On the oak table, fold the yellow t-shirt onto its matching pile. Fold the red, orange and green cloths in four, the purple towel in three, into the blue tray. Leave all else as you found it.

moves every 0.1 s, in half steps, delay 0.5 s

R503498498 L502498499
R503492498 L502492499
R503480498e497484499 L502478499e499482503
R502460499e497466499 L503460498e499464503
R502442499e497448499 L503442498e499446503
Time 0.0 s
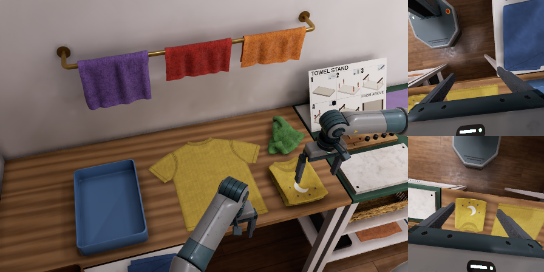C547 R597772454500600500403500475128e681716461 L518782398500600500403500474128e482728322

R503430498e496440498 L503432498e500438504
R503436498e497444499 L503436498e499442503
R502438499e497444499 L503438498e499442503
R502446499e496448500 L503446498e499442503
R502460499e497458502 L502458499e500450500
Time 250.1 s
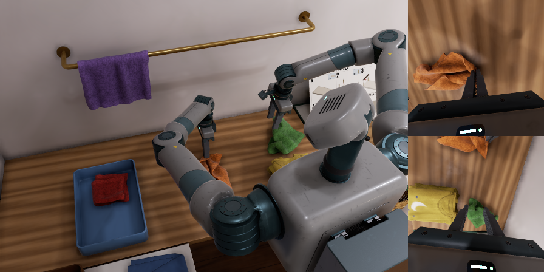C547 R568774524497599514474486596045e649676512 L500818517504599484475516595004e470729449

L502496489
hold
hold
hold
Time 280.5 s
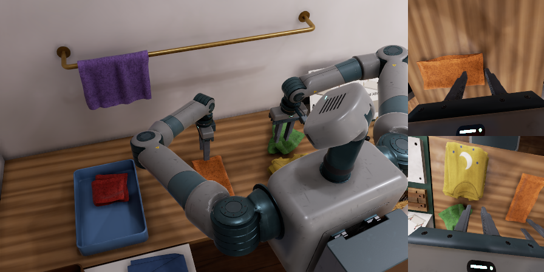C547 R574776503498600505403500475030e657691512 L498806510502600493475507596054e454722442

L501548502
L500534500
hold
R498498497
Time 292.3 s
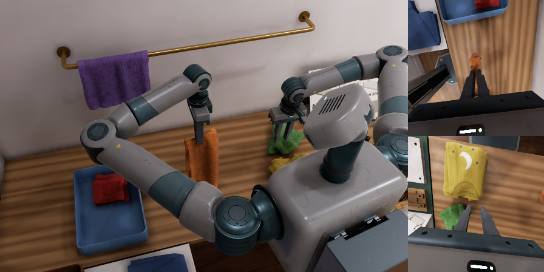C547 R573776503498600505403500475030e657691512 L493746473501600495475505597008e429690421

L475490494
L451480493
L430474490
L423472487
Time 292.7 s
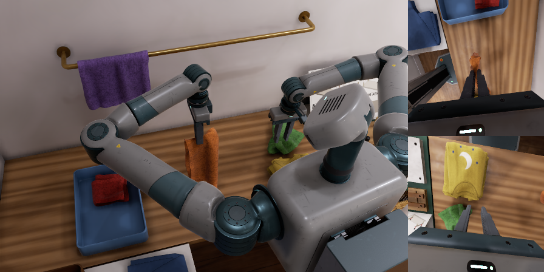C547 R573776503498600505403500475030e657691512 L493746473501600495475505597008e429690421

L420472486
L420470489
L420470489
L420472489
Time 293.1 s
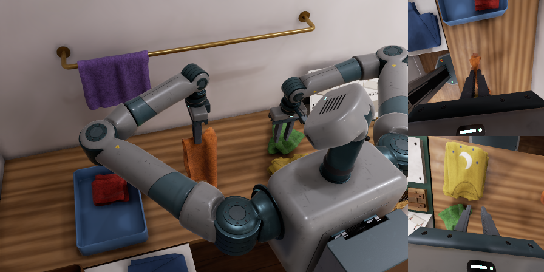C547 R574776503498600505403500475030e657691512 L490745473501600495475505597008e428690419

L419478487
L419486487
L416492487e480494453
Re498496501 L416494487e481494455
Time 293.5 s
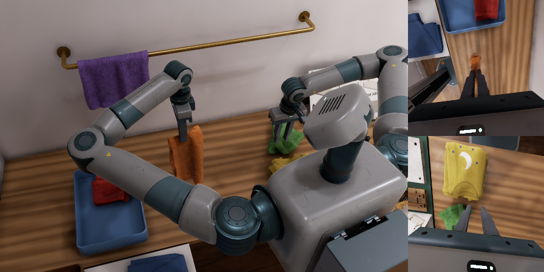C547 R573776503498600505403500475030e657691512 L478741472502600495475505597008e423688411

L416496487e483498459
L416496487
L416496487
L416496487
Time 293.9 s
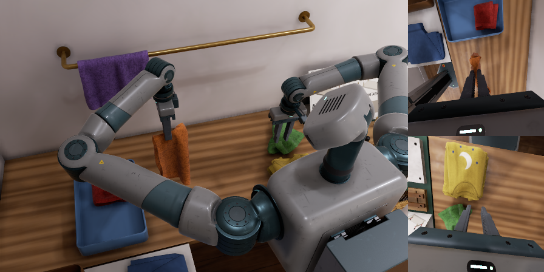C547 R573776503498600505403500475030e657691512 L465737470502600495475506597008e419688404

L416496487
L419496487
L416496487
L417496489
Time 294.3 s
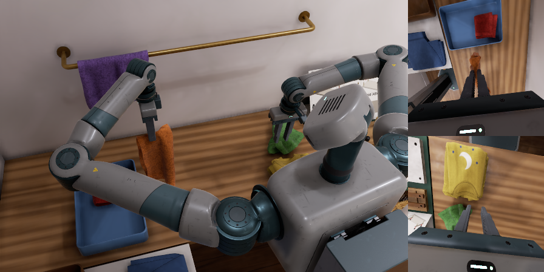C547 R573776503498600505403500475030e657690512 L451737469502600495475506597008e416687396

L419500487
L419506487
L420516486
L423524487e495508482
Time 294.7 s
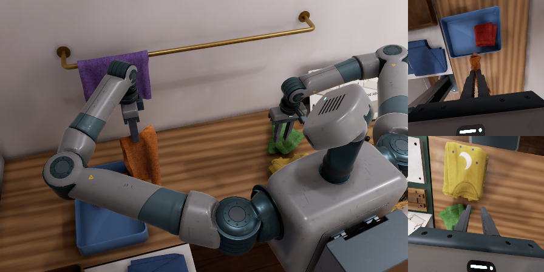C547 R573776503498600505403500475030e657690512 L438737467502600495475506597008e414688390

L425530486e496510486
L425534486e497508488
L426534488
L430532487
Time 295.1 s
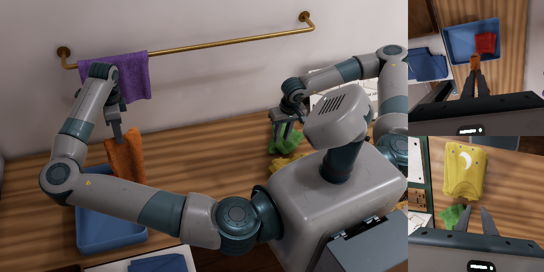C547 R573776503498600505403500475030e657690512 L426737465502600495475506597008e412688386

L449522490
hold
hold
hold
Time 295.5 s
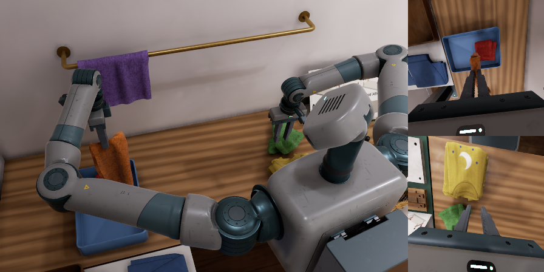C547 R573776503498600505403500475030e657690512 L412741463502600495475506597008e412690383

hold
hold
hold
L504498500
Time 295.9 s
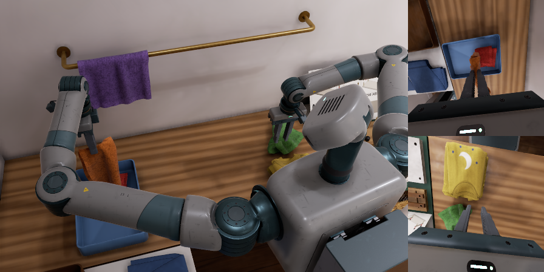C547 R573776503498600505403500475030e657690512 L402746462502600495475506597008e411691382

hold
hold
hold
L504514500501488502500
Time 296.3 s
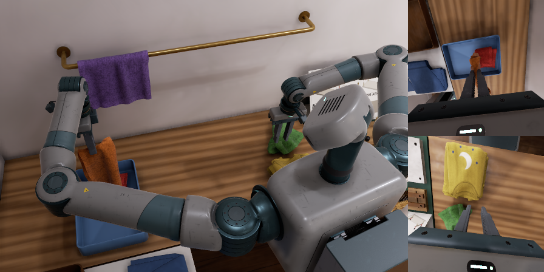C547 R573776503498600505403500475030e657690512 L402746462501600495475505597008e411691381

L502530499501476502500
L502544499499468503500
L500548500499466503500
L499546506501472502500
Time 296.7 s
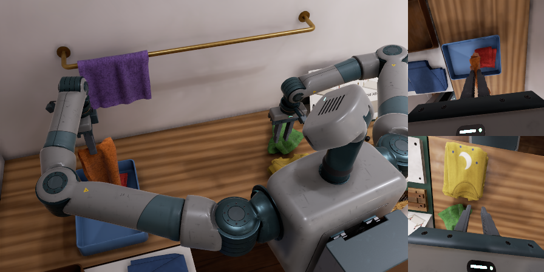C547 R573776503498600505403500475030e657690512 L402746462501600495475505597008e411691381

L499544513503480501500
L497540521
L495538529504496502500
L493536533504500502500
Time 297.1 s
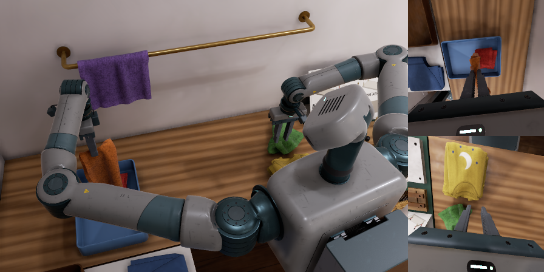C547 R573776503498600505403500475030e657690512 L402750462501600495466505594008e411693381

L494536535504502502500
L492534536506504501500
L492534536506506501500
L492534536507508503500
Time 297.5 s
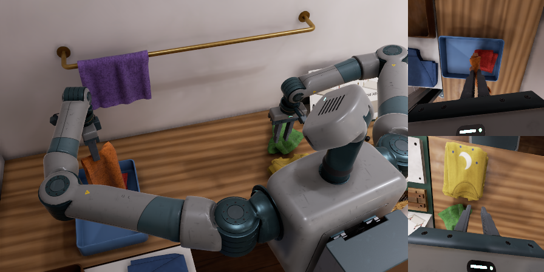C547 R573776502498600505403500475030e657690512 L402758464501600496454504589008e411696382

L493532538507508503500e511512533
L491532539507508503500e512512535
L491532539507508503500e513512539
L491534539507510503500
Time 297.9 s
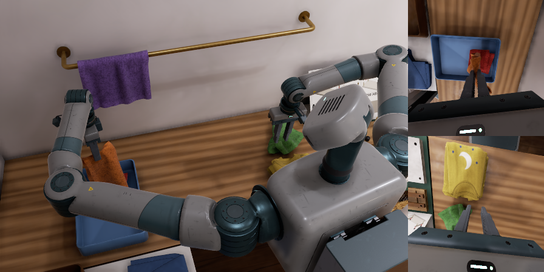C547 R573776503498600505403500475030e657690512 L400764470501600498455502589008e413699387

L491532539507510503500
L492532540507510503500
L491530539507510503500
L491530539507510503500
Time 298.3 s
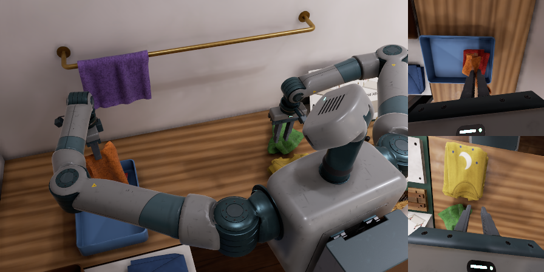C547 R573776503498600505403500475030e657690512 L398770476500600501458499591008e414701391

L491530539507510503500
L491528541507510503500
L491528541507510503500
L491528541507510503500
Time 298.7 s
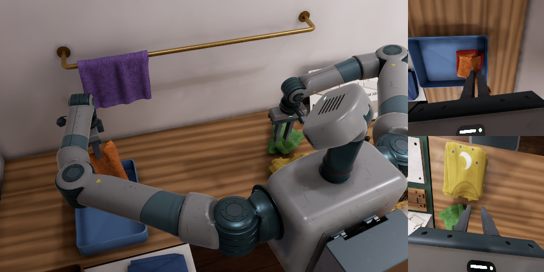C547 R573776503498600505403500475030e656690512 L397775482499600504463496593008e416704396

L493528538505510504500
L495520527504508502500
hold
hold
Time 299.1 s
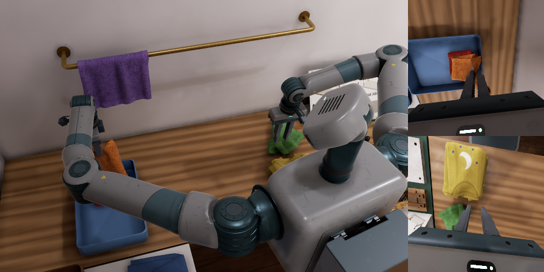C547 R573776503498600505403500475030e656690512 L395780488498600506468494594008e419707402

hold
L502496499
L502496499501502502500
hold
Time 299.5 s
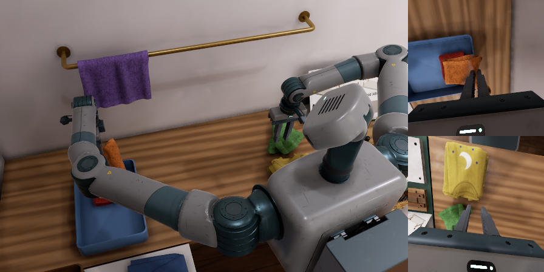C547 R573776503498600505403500475030e657690512 L393785495498600509473491596008e422709408

hold
L508502486503502501500
L513506473
L519512462506504501500
L518514458507504503500
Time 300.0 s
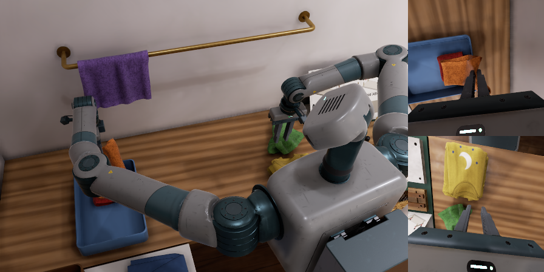C547 R573776503498600505403500475030e657690512 L393786496497599510474490596008e422710408

L519518459509506504500
L518520460511506502500e478508438
L518522460514506503500
L516524462514504503500
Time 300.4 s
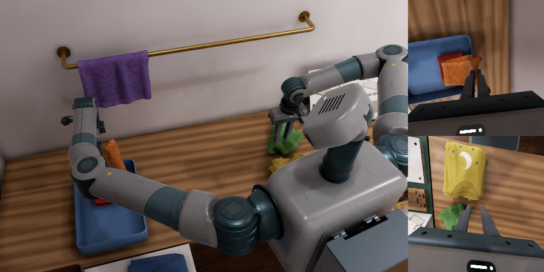C547 R573776503498600505403500475030e657690512 L394786495497599511475489596008e421710406

L517524463515504505500
L515526464517504504500
L515528467518504505500
L514528470520504506500
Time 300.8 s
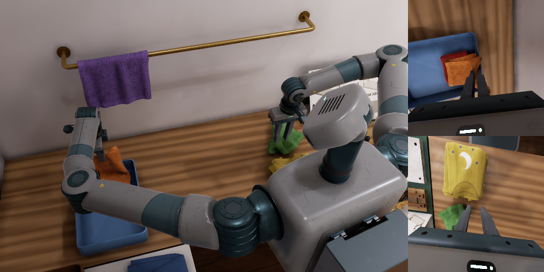C547 R573776502498600505403500475030e657690512 L396789489495599515478484596008e417712395

L514530470520504506500
L513530468520504506500
L514530470522504505500
L512530471523504507500
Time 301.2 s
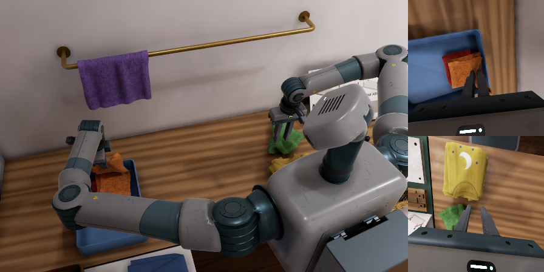C547 R573776502498600505403500475030e657690512 L399794483493597523481476595008e413713384

L512530474523504507500
L512530474524504508500
L513532475524504508500
L511530476523502507500
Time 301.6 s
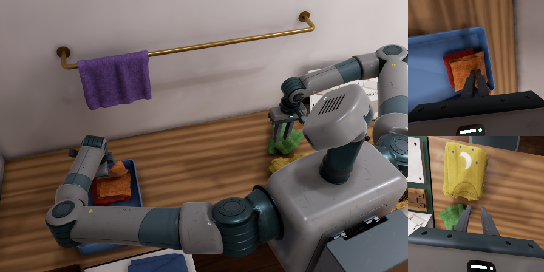C547 R573776503498600505403500475030e657690512 L400799478490594533483465592008e412715373

L511522484517502504500
hold
hold
hold
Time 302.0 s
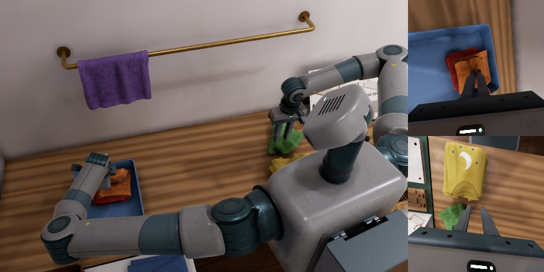C547 R573776502498600505403500475030e657690512 L402804474488589545487454588008e411717363

hold
hold
L500492504501500502527
L501488509
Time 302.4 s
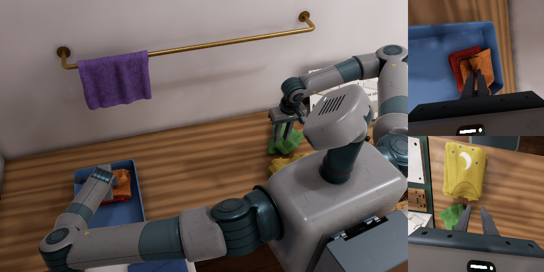C547 R573776502498600505403500475030e656690512 L403808471486583553489445583008e412719356

L500488512
hold
hold
L503496501
hold
